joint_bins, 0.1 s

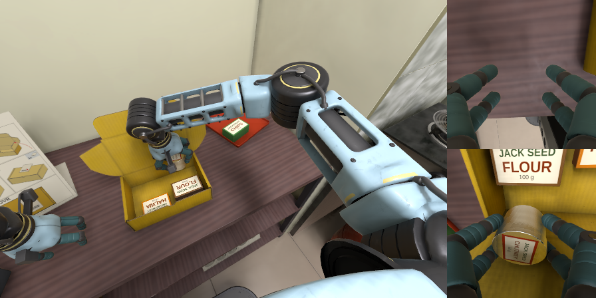R joints 97 15 -104 86 -100 84 163, 529 -56 116, 23 -20 -95, 5 98 -19, 41, tips 19 -27 131, 19 30 131, -19 29 131, -19 -30 131. L joints 74 73 -82 131 -109 81 -32, 410 250 100, 21 0 -98, -1 -100 0, 53, tips 19 35 131, 19 -34 131, -19 -34 131, -19 34 131. Torso joints 675. Base. Camera 126 -31 574, 61 -29 -74, -42 -91 0

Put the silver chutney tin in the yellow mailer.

128 128 128 128 128 128 128 59 128 128 128 128 128 128 128 128 128 128 128 128 128 128 128 128 128 128 128 121 128 128 128 128 128 128 128 128 128 128 128 128 128 128 128 128
